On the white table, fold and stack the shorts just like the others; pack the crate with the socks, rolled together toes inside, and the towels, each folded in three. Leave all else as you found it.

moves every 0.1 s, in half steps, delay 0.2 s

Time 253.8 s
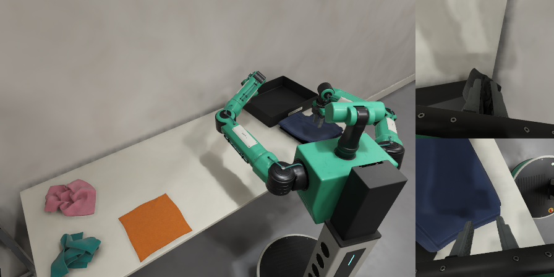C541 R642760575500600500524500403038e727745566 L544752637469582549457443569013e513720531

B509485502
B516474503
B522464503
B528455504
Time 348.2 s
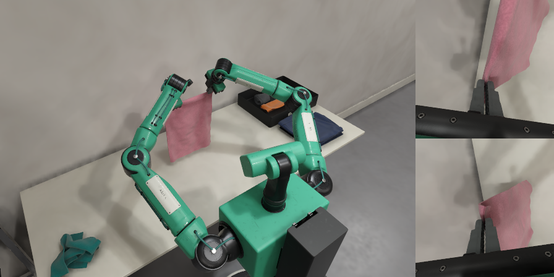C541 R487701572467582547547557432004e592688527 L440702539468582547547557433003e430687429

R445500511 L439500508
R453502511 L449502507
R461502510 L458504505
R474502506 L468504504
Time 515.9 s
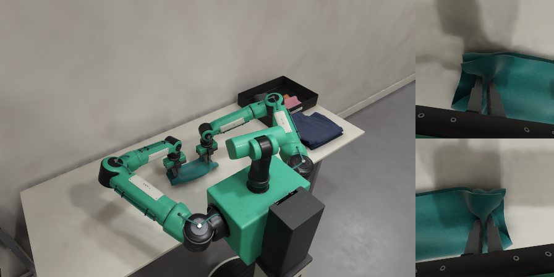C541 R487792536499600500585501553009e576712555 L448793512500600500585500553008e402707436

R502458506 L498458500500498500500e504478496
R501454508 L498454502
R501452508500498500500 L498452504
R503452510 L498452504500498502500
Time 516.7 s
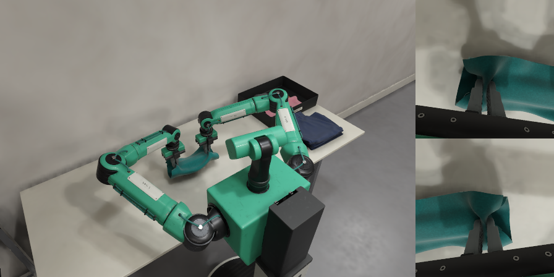C541 R487775539499600500584501554009e579705553 L447776513500600501584499554008e403699434

hold
hold
hold
hold
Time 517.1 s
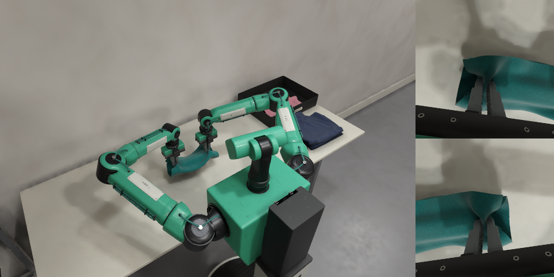C541 R487774539499600499584501554009e579705553 L447776513500600501584500554008e403699434

R504492500 L498492498
R504484502 L498484500
R502478504 L498478500
R502476506502498498500 L498474502
R501470510 L498468506500498500500
R501462516 L497464512e511484509
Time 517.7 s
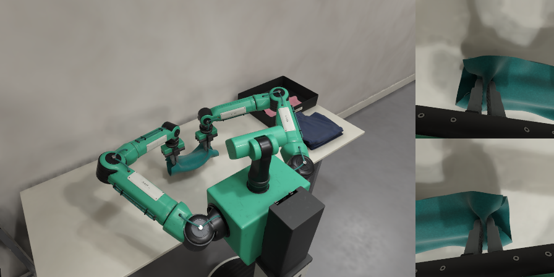C541 R487771540499600500584501554009e579703553 L447773514500600501584499554008e403697434

R500456524500498500500 L497456518498496502500
R500452530 L497452522
R498450534 L496450524
R498450534502498498500 L494450524500498500500
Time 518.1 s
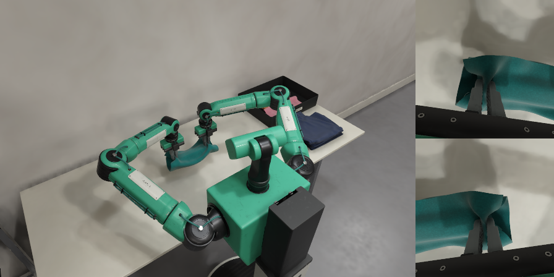C541 R486765543499600500583501555009e580701553 L447766517501600501583499555008e405694435

R498456530502496498500 L495454522
R500462526 L497462520500496502500
R501468520 L497468516
R501474516 L497474510
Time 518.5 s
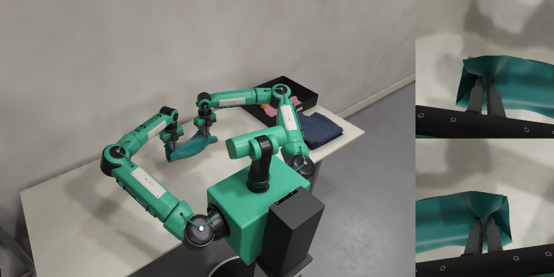C541 R486755550499600499582501557009e580699552 L446756522501600500583499556008e408692437

R501480512e494490496 L497480508e513490511
R501484510 L496484506
R504490506 L496490502
hold
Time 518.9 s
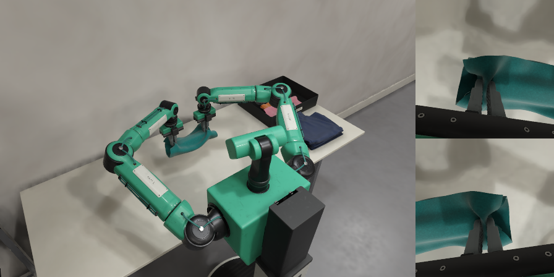C541 R485749553499600500582501557009e579696551 L446750526500600500582499557008e411689440

hold
hold
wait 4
B500497500
B500492500
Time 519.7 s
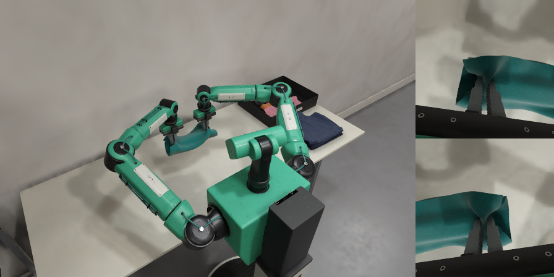C541 R485748554499600500582501557009e579696551 L446749526500600501582499557008e411689440

B501486500
B501480500
B501474500
B501469500
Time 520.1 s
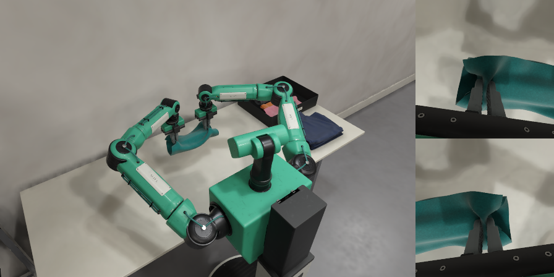C541 R489748557499600500582501557009e584696554 L450749529501600501582499557008e415689443

B502463500
B502457500
R506500502 B503452500
B503447500
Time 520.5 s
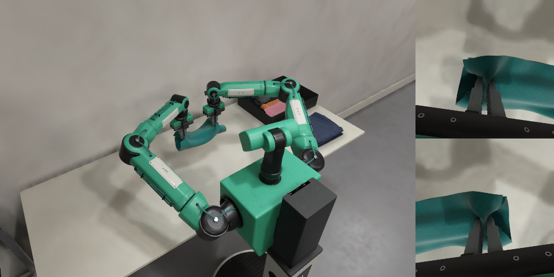C541 R499748564499600500582501557009e592696560 L460749537501600501582499557008e424689449

B503443500
B502440500
B503436500
B503432500
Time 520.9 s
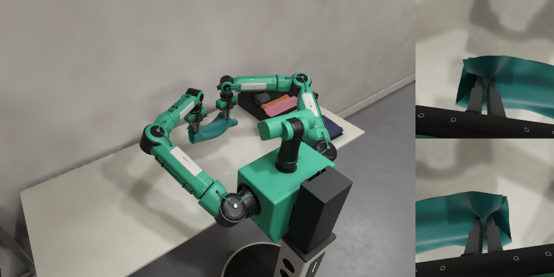C541 R519748581499600500582501557009e614696578 L481750553501600501582499557008e446689467

B504429500
B504427500
B504425500
B503425501
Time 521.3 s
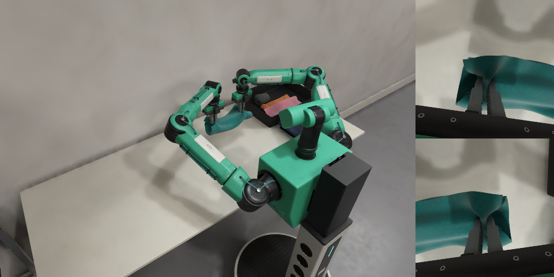C541 R543748599499600500582501557009e637696596 L504749571500600501582499557008e469689485

B503423501
B503423500
B504423500
L498500498 B504424500
